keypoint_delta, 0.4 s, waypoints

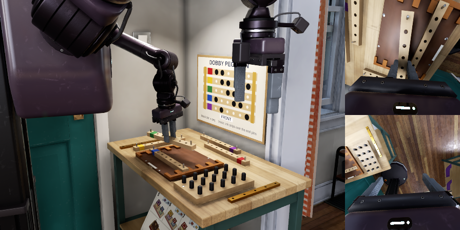R 161 121 608, 0 100 0, 29 0 -96, 110. L -14 354 1103, 7 99 9, -71 12 -70, 23. Base. Camera 1252, 0 24 97, 100 1 0

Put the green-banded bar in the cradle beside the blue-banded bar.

R500500499500500501500500501 L520513459511498513506499486 B500500500
